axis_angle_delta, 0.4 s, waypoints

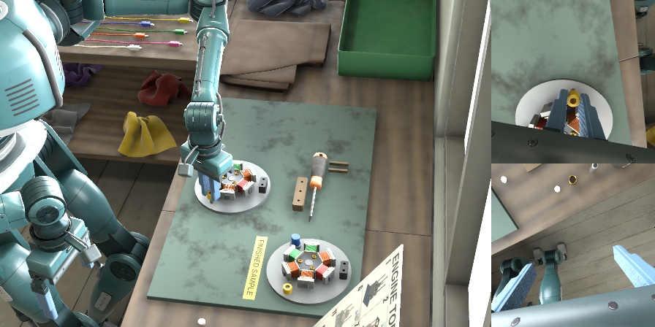R 360 -329 207, 0 0 -100, 0 -100 0, 110. L 421 109 53, 1 -1 -100, -95 30 -1, 17. Base. Camera 1041 -1035 1301, -31 67 -67, 92 38 -5

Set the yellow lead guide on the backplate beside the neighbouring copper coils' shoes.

right position: 0.0 0.0 0.0
left position: 0.0 0.0 -0.7; rotation: 0.25 0.07 0.97 0.3; gripper: 0.0
base: 0.0 0.0 0.0
